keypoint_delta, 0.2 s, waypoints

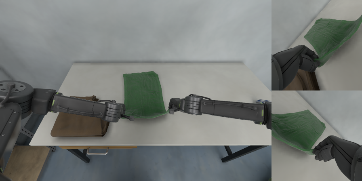R 199 588 366, -5 100 -4, -11 3 99, 0, tips 19 45 101, 18 53 108, 4 33 99, -11 38 102, -23 40 92. L -73 594 334, -1 100 -7, -10 -7 -99, 0, tips 14 -41 101, 18 -48 105, 6 -44 104, -11 -41 102, -23 -43 92. Base. Head 0 49. Camera 1499, 0 75 66, 100 0 0

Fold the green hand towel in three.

R500500499t500528478i497467484m500500500l500500500 L500500499t504471480i498523489m498510494r500500500l500500500 B511500500
